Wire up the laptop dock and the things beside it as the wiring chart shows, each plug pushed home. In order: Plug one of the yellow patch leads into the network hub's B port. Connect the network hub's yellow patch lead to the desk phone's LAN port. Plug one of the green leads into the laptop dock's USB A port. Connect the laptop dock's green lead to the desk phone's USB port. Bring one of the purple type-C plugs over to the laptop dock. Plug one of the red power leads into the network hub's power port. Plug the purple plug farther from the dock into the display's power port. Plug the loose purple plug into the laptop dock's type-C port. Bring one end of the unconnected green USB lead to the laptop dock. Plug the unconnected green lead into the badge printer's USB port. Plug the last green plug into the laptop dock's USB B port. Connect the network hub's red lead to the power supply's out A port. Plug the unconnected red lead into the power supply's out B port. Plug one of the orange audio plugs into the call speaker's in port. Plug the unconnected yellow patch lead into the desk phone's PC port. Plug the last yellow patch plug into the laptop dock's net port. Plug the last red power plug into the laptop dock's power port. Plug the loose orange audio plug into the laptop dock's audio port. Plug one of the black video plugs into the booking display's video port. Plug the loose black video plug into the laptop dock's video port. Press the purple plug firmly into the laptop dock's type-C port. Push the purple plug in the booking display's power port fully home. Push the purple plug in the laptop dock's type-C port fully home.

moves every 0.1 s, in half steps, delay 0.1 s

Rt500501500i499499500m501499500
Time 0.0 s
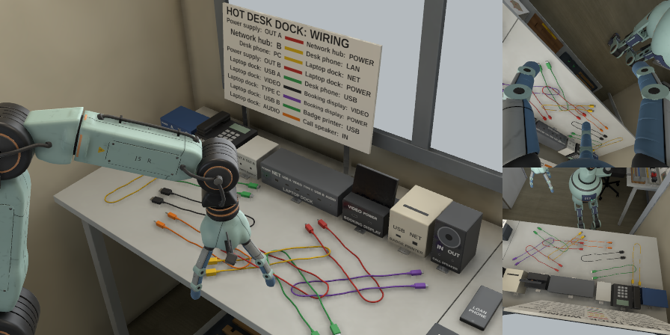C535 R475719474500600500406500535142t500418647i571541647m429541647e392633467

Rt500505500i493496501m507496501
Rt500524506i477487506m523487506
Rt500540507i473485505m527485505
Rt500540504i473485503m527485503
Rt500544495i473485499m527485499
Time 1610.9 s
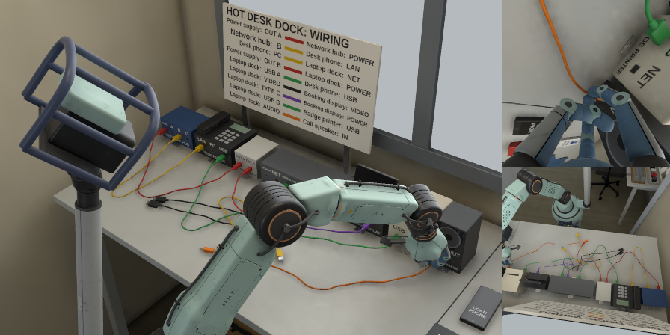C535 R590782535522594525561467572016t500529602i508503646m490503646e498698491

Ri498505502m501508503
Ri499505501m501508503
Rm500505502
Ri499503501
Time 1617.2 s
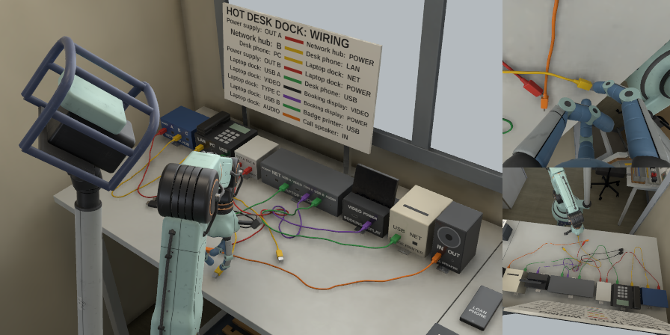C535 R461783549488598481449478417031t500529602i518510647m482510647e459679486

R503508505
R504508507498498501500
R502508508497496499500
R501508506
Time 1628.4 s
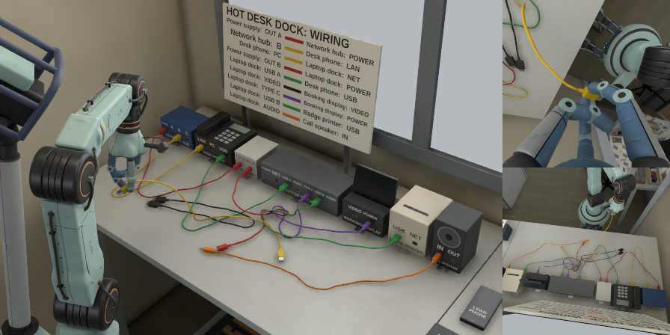C535 R406737574486598483435478427021t500529602i513505647m488504647e398674499

R498502524500522500500
R499504526500522500500
R500504528500524500500
R498504529502526499500
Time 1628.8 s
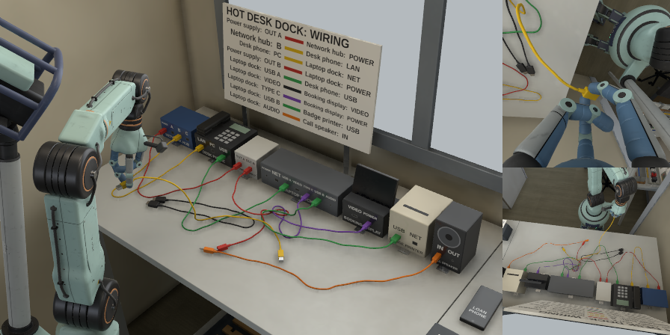C535 R406738579483597486424477439021t500528602i513505647m488504647e399674503

R498504529502526499500
R498504529501526502500
R499506531501526502500
R498508532500528500500
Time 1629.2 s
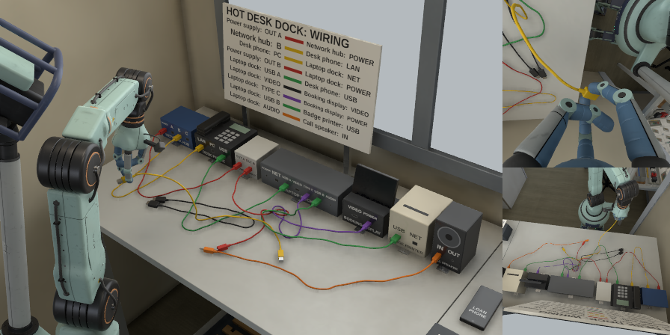C535 R405738586480597490413478455021t500529602i513505647m488504647e400674508

R497506534500528500500
R499508533500528500500
R500512535500530500500
R499512538503530501500
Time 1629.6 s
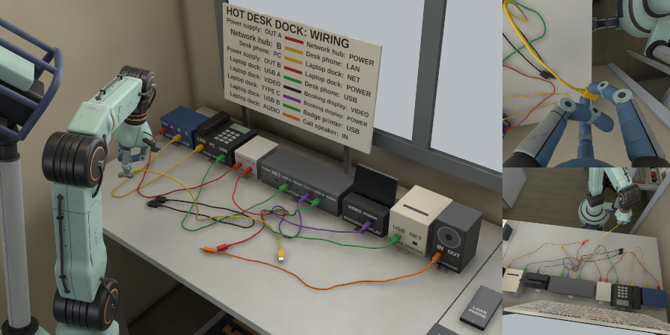C535 R405740593478597494406478475021t500529602i513505647m488504647e401675513

R500514539503530501500
R500514539500530500500
R500516539500532500500
R501518541500532500500
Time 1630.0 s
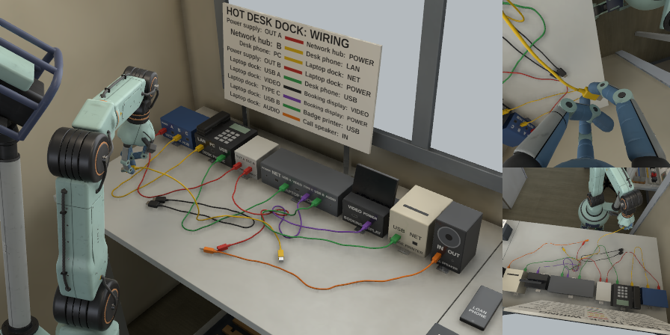C535 R405743602478597499403478498021t500528602i513505647m488504647e402675518

R500520544503532501500
R501522546503532501500
R503524545500532500500
R504526546500534500500
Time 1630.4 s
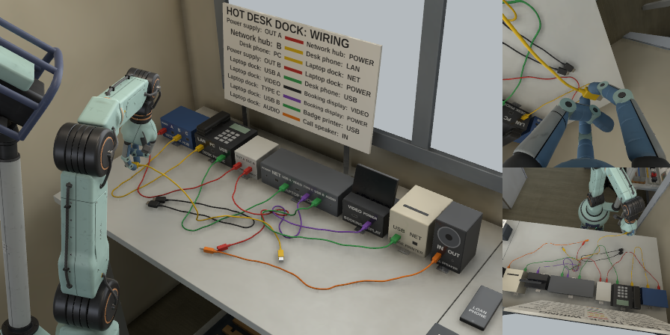C535 R405748612478597505405477521021t500529602i513505647m488504647e403677524

R505526548502534499500
R507526547502532499500
R508528549501532502500
R508528549501532502500
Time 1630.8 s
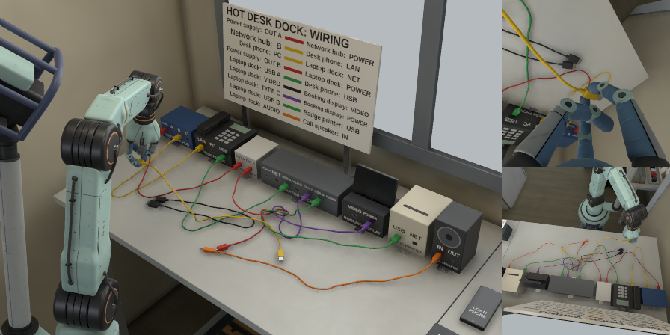C535 R407753623480598510413478545021t500528602i513505647m488504647e404679532

R510530550502534499500
R512528549502532499500
R513528546502530499500
R516530547502532499500
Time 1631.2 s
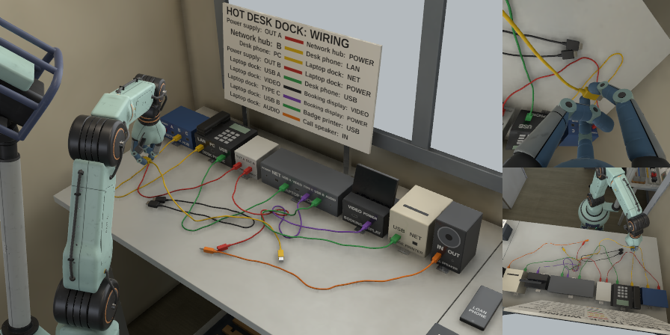C535 R409760634483597515427478565021t500529602i513505647m488504647e405682541

R516530547500532500500
R516530547501532502500
R513530543503532501500
R513528539502532499500
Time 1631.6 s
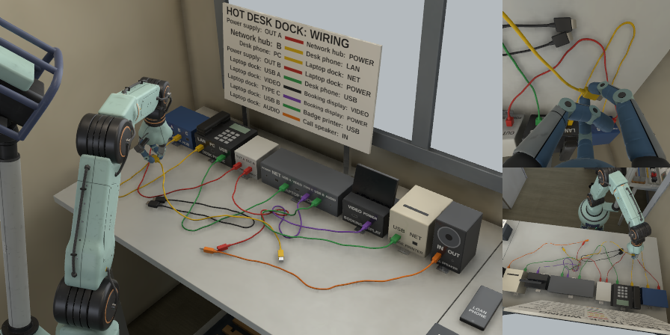C535 R413766644487597518445478581021t500529602i513505647m488504647e406687549

R510526538502534499500
R507526535502536499500
R504524530500536500500
R502522527500538500500
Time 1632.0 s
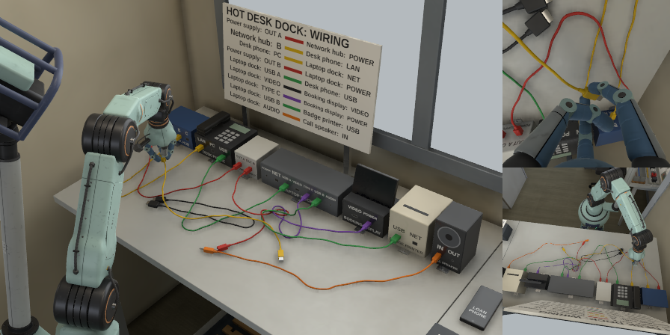C535 R415773653492597521468477592021t500528602i513505647m488504647e407691556

R500520523502538499500
R497518518502538499500
R495516515500540500500
R494514513500540500500
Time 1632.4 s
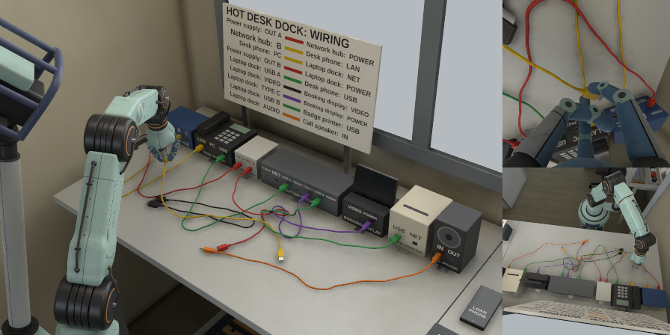C535 R415777658499597522496478597021t500529602i513505647m488504647e406694561

R494512510500538500500
R495508507503536501500
R499506505502536499500
R501506502500534500500
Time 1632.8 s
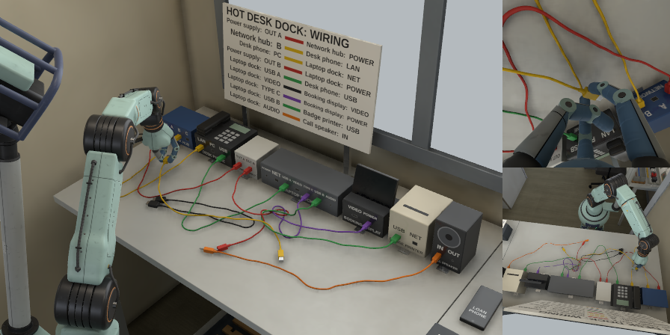C535 R415780660506597522524477594021t500528602i513505647m488504647e404695563

R503504501500530500500
R506502499500528500500
R511500498500526500500
R517498497500522500500
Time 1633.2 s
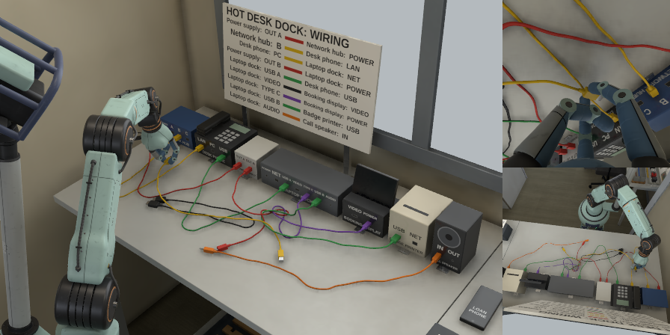C535 R415781660511597520546477586021t500529602i513505647m488504647e403696564

R523496496500518500500
R525494495500516500500
R529492495500514500500
R535490493500510500500
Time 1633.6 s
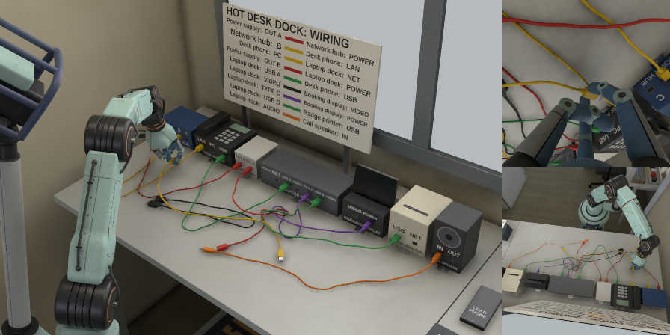C535 R420780659514597518559477578021t500529602i513505647m488504647e404696565

R540490493500506500500
R542490492500504500500
R543490491
R546488492
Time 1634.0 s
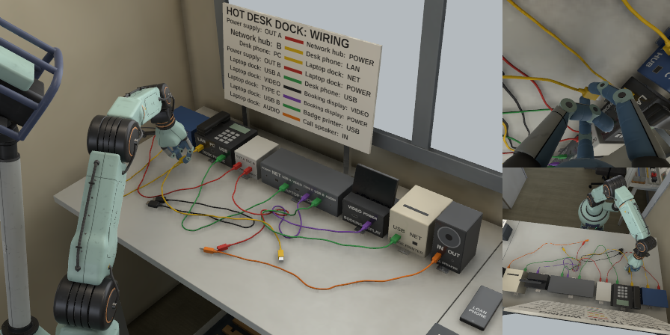C535 R429778658514597517563477574021t500528602i513505647m488504647e407696564

R546488492
R544488493
R543488494
R541490495
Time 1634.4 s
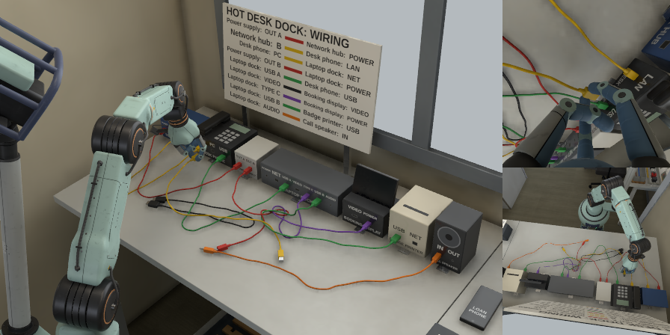C535 R438775656514597517563478574021t500529602i513505647m488504647e410696562

R526494497499498498500
hold
hold
hold
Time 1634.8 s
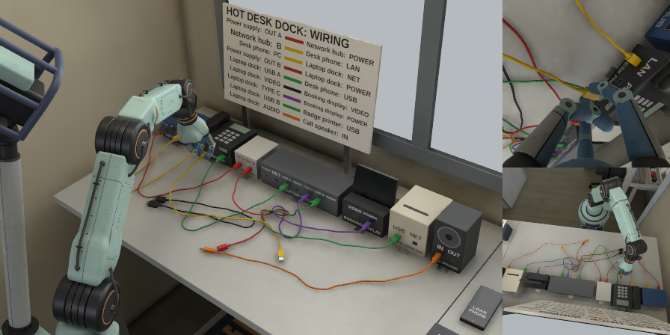C535 R444774655515597517562477575021t500528602i513505647m488504647e412697562

hold
R497506506503500501500
R495512512504500500500
R494516517504500500500
R493516520506498499500
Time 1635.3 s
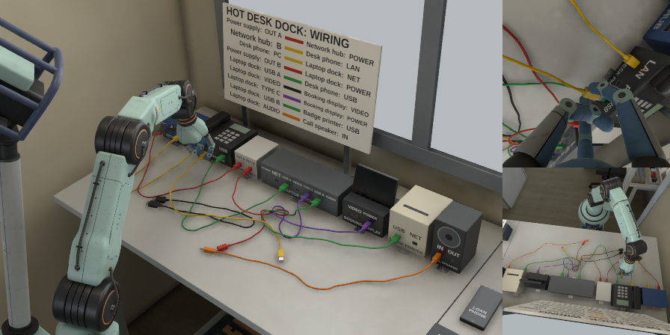C535 R444775656515597519563476574021t500529602i513505647m488504647e412697563

R496518521506498499500
R498518520506500499500
R499520522504500500500
R500518521
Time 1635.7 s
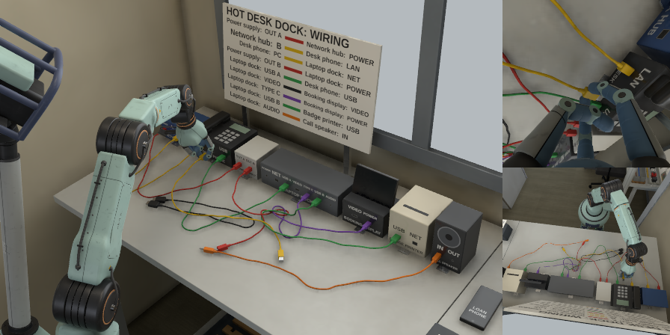C535 R443779661515596523562473574021t500529602i513505647m488504647e412699565

R502514520
R503512517
R502508508502500499500
R501502502
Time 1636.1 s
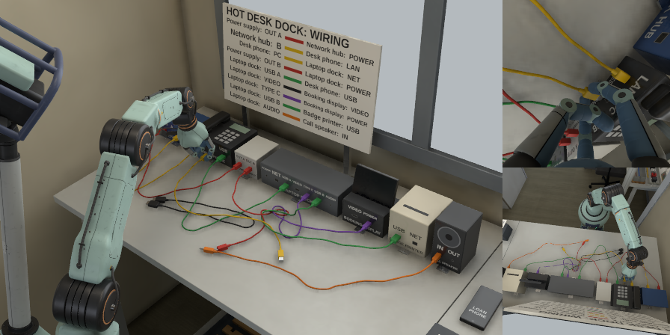C535 R443782665515596523562472574021t500529602i513505647m488504647e412703569

hold
hold
hold
R501498502
R502496503
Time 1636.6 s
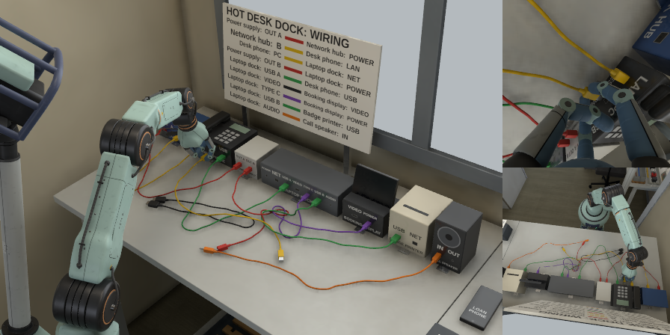C535 R443783666516596524562471573021t500529602i513505647m488504647e412703569

R502496503498498501500
R502498503
R502498503
R502496503
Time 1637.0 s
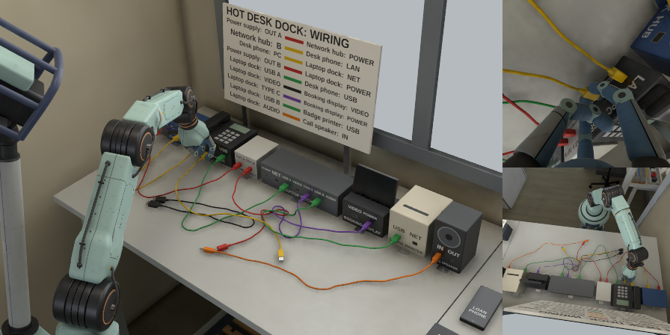C535 R443782666515596523561472574021t500528602i513505647m488504647e412703570

hold
hold
hold
hold
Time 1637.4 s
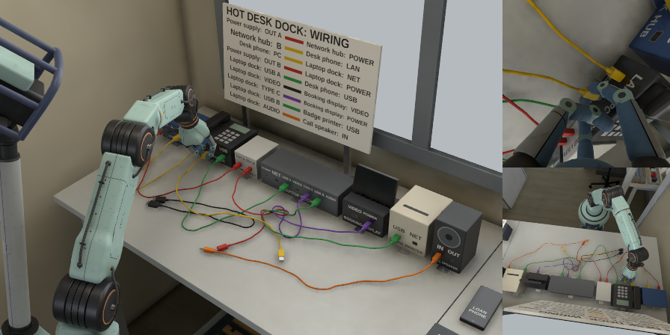C535 R444782667515596523561472574021t500529602i513505647m488504647e413704570

hold
hold
hold
hold
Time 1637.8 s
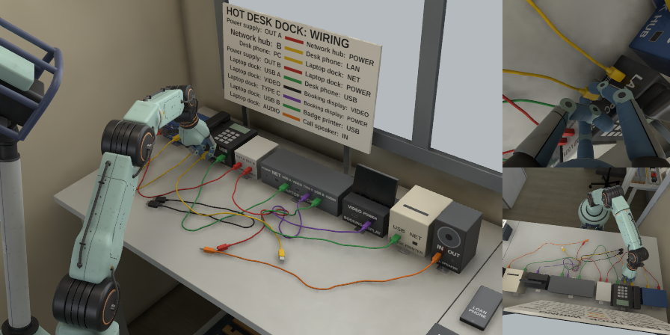C535 R444781667515596523561472574021t500528602i513505647m488504647e413704570

hold
hold
hold
hold
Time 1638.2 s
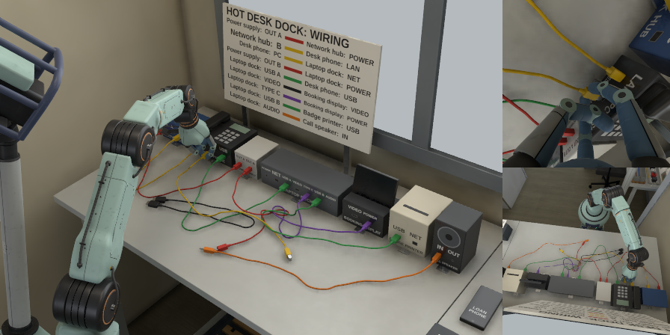C535 R444781667515596524561472574021t500529602i513505647m488504647e413704570

hold
hold
R501500502
hold
R502500503
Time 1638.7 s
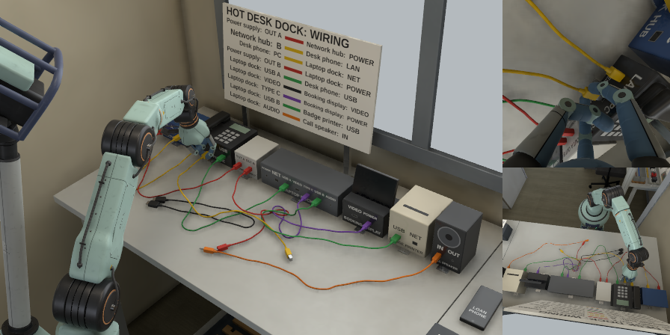C535 R444782667515596523561472574021t500528602i513505647m488504647e413704570

R502500503
R504500502
R504500502
hold
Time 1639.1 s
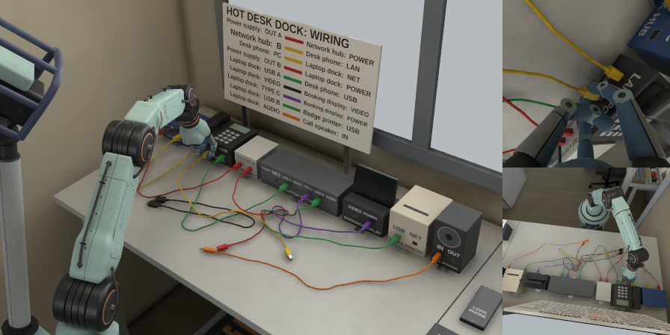C535 R445781668515596524561472574021t500529602i513505647m488504647e413705571

R501500502
R502500503
hold
R501500502
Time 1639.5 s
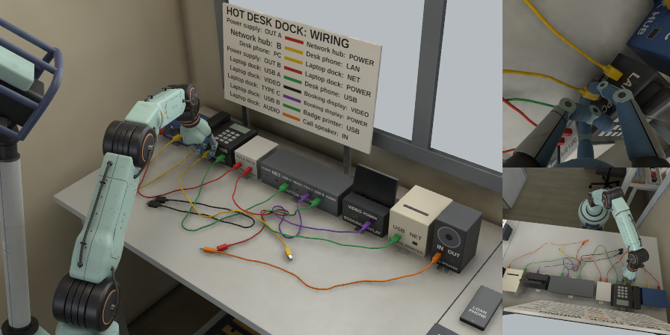C535 R445782668515596523561472574021t500529602i513505647m488504647e413705571

hold
hold
hold
hold
R502500499500496500500
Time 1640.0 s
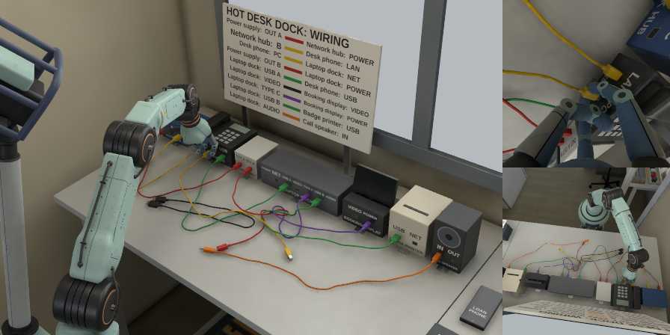C535 R445781668515596523561472574021t500529602i513505647m488504647e413705571

R503500501500494500500
R503500501500494500500
R502500499502496499500
R500500500502500499500
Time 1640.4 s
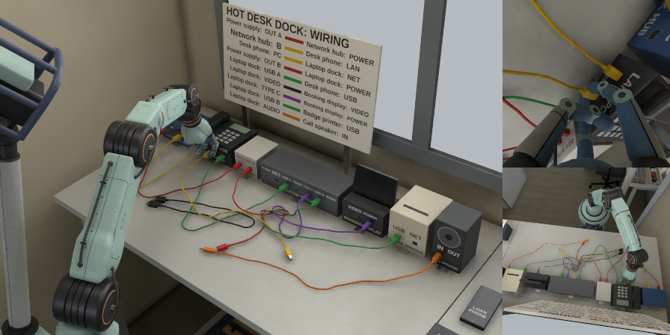C535 R445782668514596524558472576021t500529602i513505647m488503646e413705571

R498500501502504499500
R498502504500506500500
R499500503500508500500
R499500503502508499500
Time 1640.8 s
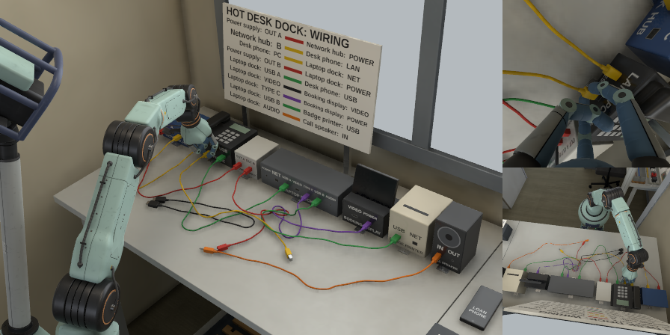C535 R445782669515596524561471574020t500528602i513505647m488503646e413705571

R498498501502506499500
R500500500502500499500
R503500501502496499500
R503500498502494499500
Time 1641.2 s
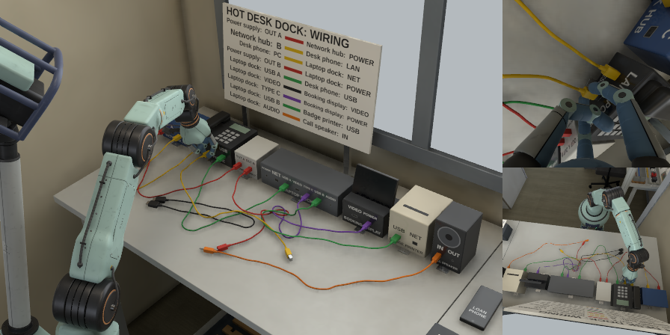C535 R445782669517595525562470573020t500529602i513505647m488502646e413705571

R503500498500492500500
R504500500500492500500
R504500500502494499500
hold
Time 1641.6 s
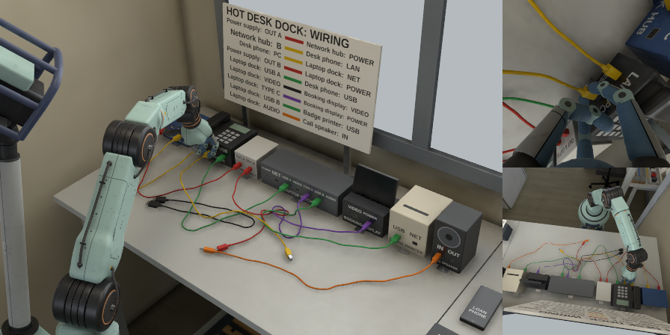C535 R446782669515595527558470576020t500529602i513505647m488502645e413704570

R498498501502504499500
R498500504500508500500
R498500504500508500500
R498500504500508500500
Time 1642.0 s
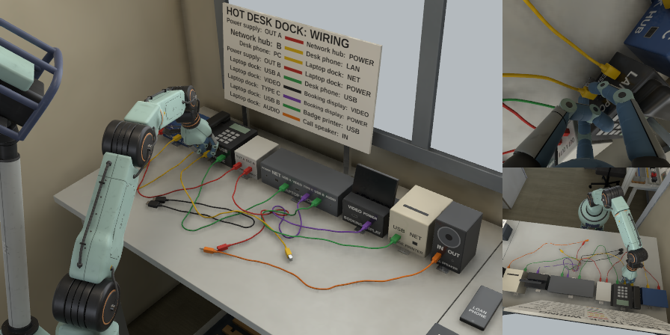C535 R446781669517595527560469574020t500529602i513505647m488502645e413704570

R498500501500506500500
R500500500499500498500
R502500499499496498500
R503500498500494500500
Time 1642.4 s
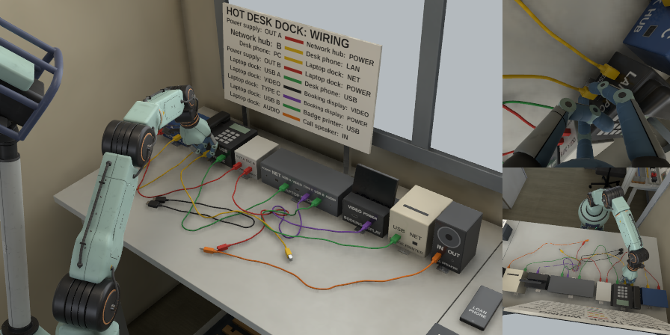C535 R445781669518595526561469573020t500529602i513505647m488502645e413704571

R503500498501494502500
hold
R500500500500500500500
hold
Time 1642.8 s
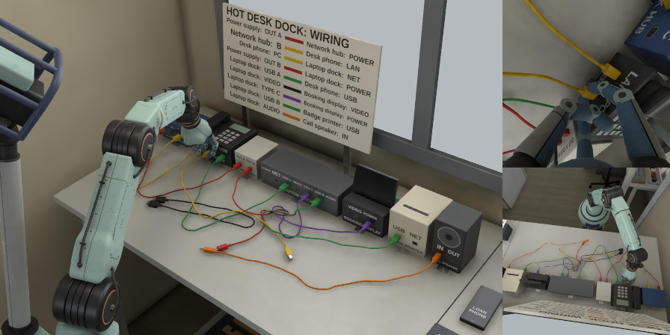C535 R446781669516595527559469574020t500528602i513505647m488502645e413704570

hold
hold
R501500502502498499500
R503500501502496499500
R503500498500494500500
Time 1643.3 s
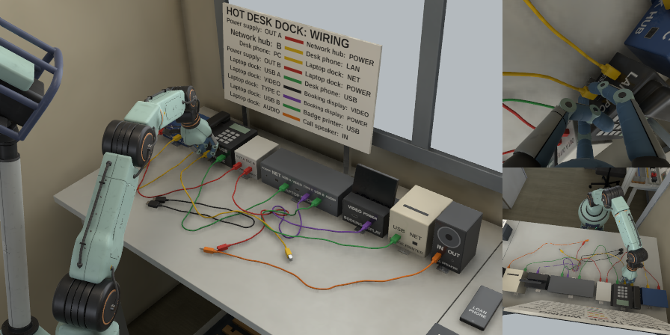C535 R445782669516595527559468574020t500529602i513505647m488501645e413704570

R503500498500494500500
R503500501500500500500
R499500503500506500500
R499500503500506500500
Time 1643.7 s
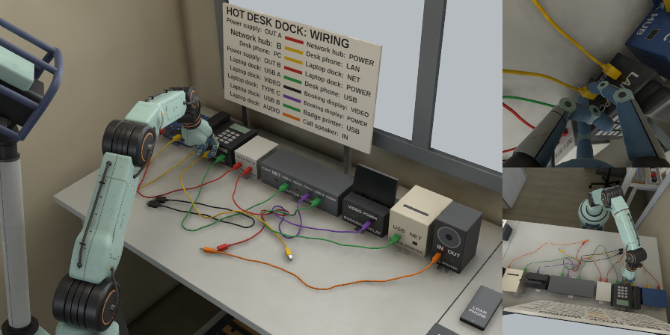C535 R446781669516595528557468576020t500529602i513505647m488501645e413704570

R499500503502506499500
R499500503502508499500
R499500503499506498500
R501502502499500498500
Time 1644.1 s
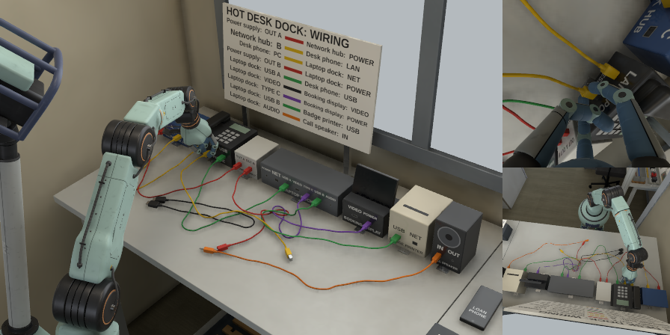C535 R446781669517595528560468573020t500529602i513505647m488501645e413704570

R503502501500496500500
R504500500500492500500
R504500500502492499500
R506500499502492499500
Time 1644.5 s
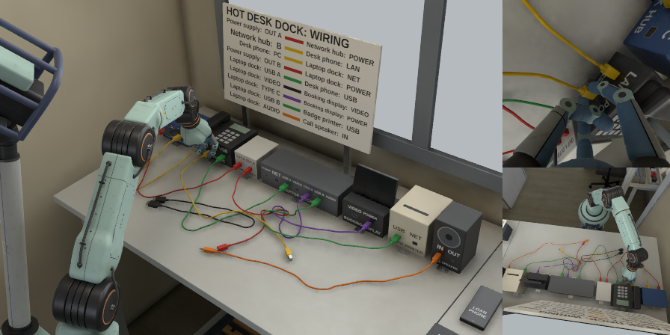C535 R446782669517595527558468575020t500529602i513505647m489501645e413704570

R506500499500492500500
R504500502500498500500
R500500504502504499500
R499500503502506499500
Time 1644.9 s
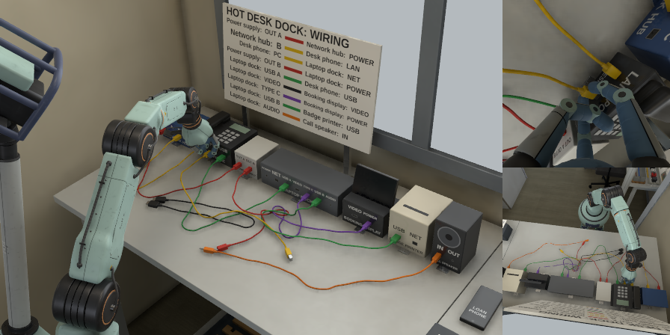C535 R446782669516594529555467577020t500528602i514504647m489501645e413704570

R499500503500508500500
R499502505500508500500
R499502505500506500500
R501500502500502500500
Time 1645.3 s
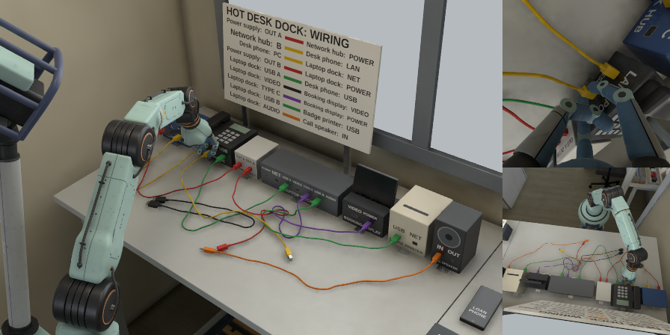C535 R446782669518594528559467574020t500529602i514504647m489500645e413704570

R504500500500496500500
R503500498500494500500
R503500498500494500500
hold
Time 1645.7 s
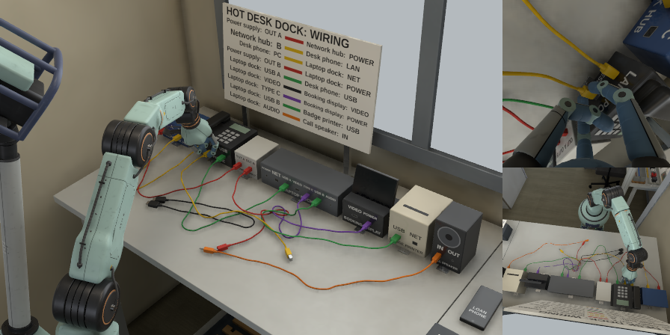C535 R446782669517594528558467574020t500529602i514504647m489500645e413704570

R501500502
R501500502500502500500
hold
hold
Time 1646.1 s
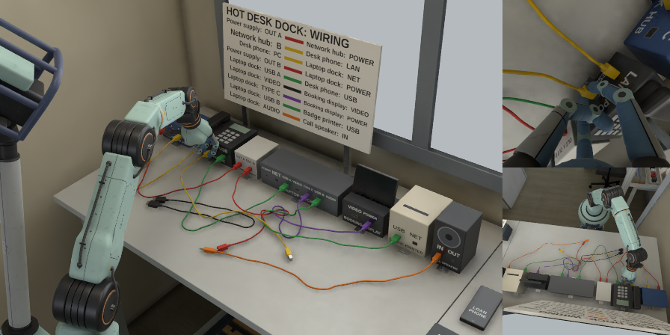C535 R446782669517594528557467575020t500529602i514504647m489500645e413704570

hold
R500500500
hold
R500500500
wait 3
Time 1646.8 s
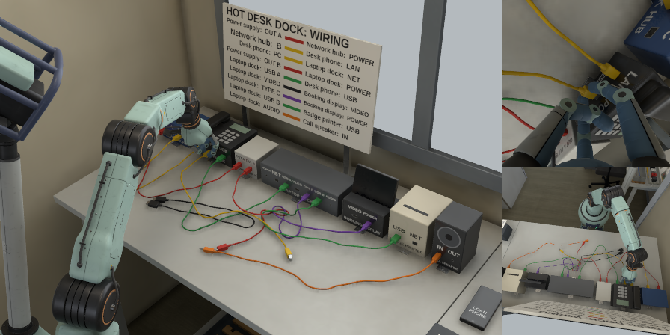C535 R446782669517594528557467575020t500528602i514504647m489501645e413704570

hold
Ri508505500m489506499
Ri512507499
R500500500i512507499m489506498
Ri507504500m492506500
Ri498501500m499504502
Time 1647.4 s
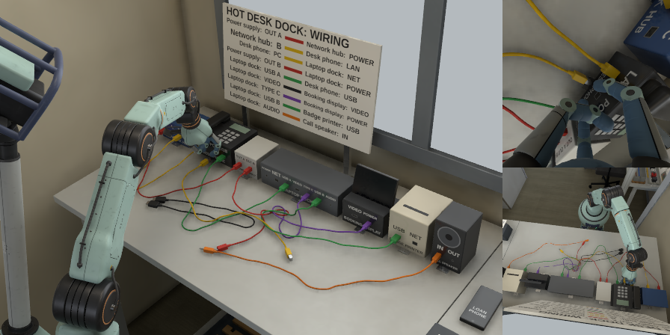C535 R446782669517594528558467575033t500529602i523510646m480506643e413704570

Ri494499500m503503503
Ri494499500
Rm504500501
Rm502500501
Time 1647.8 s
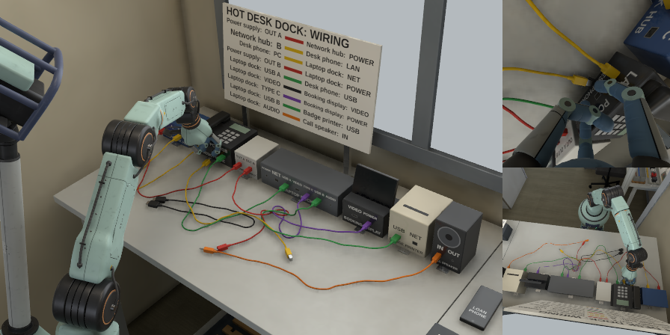C535 R446782669517594528558467575033t500529602i520511646m479510646e413704570

hold
hold
Ri495497500m506497500
hold
Ri496498500
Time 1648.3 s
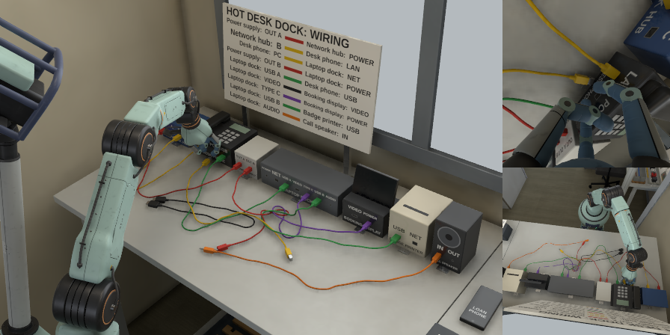C535 R446782669517594528558467575030t500528602i518510646m482510647e413704570

hold
hold
hold
hold
hold
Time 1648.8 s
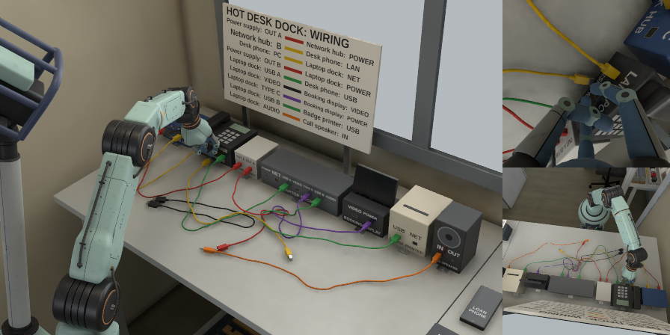C535 R446782669517594528558467575023t500529602i514508646m487507647e413704570

hold
hold
R494498494
R490498487497502499500
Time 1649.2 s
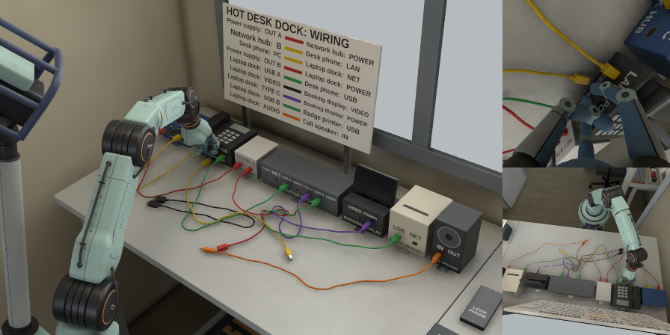C535 R446782669517594528558467575023t500529602i514508646m487507647e413704570

R485496483496504498500
R484500481
R483500480497500499500
R482504478496494500500
